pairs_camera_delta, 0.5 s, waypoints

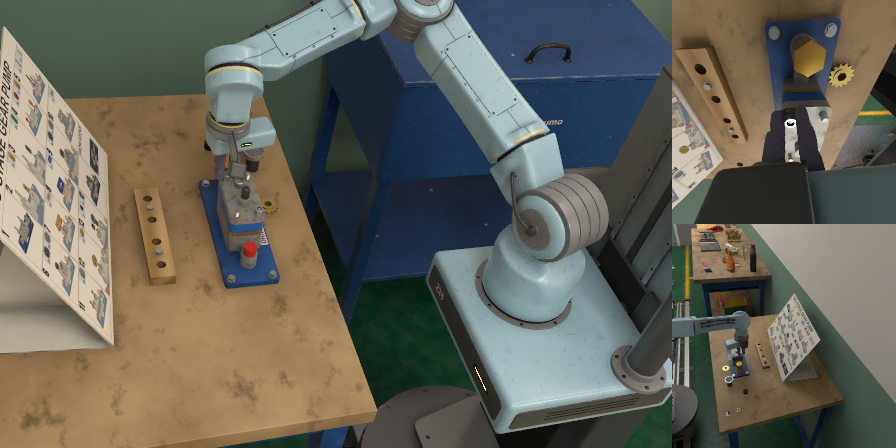R -186 -87 1441, -18 70 69, 88 -20 43, 12. Camera 1071, 17 -70 -69

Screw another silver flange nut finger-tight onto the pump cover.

position x=+1 y=-1 z=+2 rotation rx=-4.3 ry=+17.4 rz=+17.2 grip=+15
